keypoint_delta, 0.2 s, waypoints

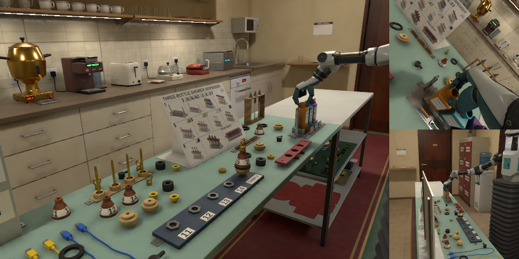R 520 310 1381, -1 100 1, -94 -1 33, 17, tips 15 30 124, 23 62 125, 5 62 125, -10 43 56, -22 42 51. Base. Camera 459, -1 29 96, 100 3 0

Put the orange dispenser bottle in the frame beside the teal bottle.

R501518498486500506513500496t504533486i498482493m500483492r500500500l500500500 B500500500
